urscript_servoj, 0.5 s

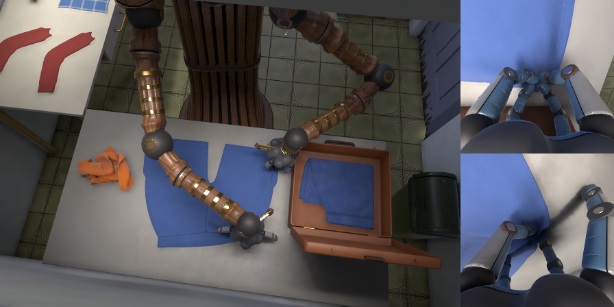R joints 2 65 -75 58 61 -88 62, 767 100 19, 0 0 -100, 99 -14 0, 2, tips 0 -15 178, 115 0 177, 0 6 179, -116 0 177. L joints 76 62 -111 129 62 -85 95, 458 227 17, -3 -18 -98, -80 -59 13, 12, tips 0 17 174, 10 1 171, 2 -15 173, -13 1 172. Torso joints 342. Base. Camera 939 64 1477, -34 -2 -94, 1 100 -2
servoj([0.0265, 1.1294, -1.3171, 1.0103, 1.0651, -1.5340, 1.0735]) # right
rq_move(253) # right
set_thumb([0.000, -0.015, 0.178]) # right
set_index([0.115, 0.000, 0.177]) # right
set_middle([0.000, 0.006, 0.179]) # right
set_ring([-0.116, 0.000, 0.177]) # right
servoj([1.3219, 1.0862, -1.9369, 2.2600, 1.0866, -1.4853, 1.6540]) # left
rq_move(239) # left
set_thumb([0.000, 0.017, 0.174]) # left
set_index([0.010, 0.001, 0.171]) # left
set_middle([0.002, -0.015, 0.173]) # left
set_ring([-0.013, 0.001, 0.172]) # left
set_torso([0.342])
set_base([0.000, 0.000, 0.0000])

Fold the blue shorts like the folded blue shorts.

servoj([0.0292, 1.1282, -1.3171, 1.0155, 1.0648, -1.5362, 1.0745]) # right
rq_move(255) # right
set_thumb([0.000, 0.007, 0.163]) # right
set_middle([0.000, -0.027, 0.151]) # right
servoj([1.3201, 1.0867, -1.9360, 2.2593, 1.0845, -1.4878, 1.6559]) # left
rq_move(255) # left
set_thumb([0.000, 0.004, 0.166]) # left
set_index([-0.008, 0.000, 0.159]) # left
set_middle([0.000, 0.005, 0.160]) # left
set_ring([0.006, 0.000, 0.160]) # left
set_base([0.000, 0.000, 0.0006])
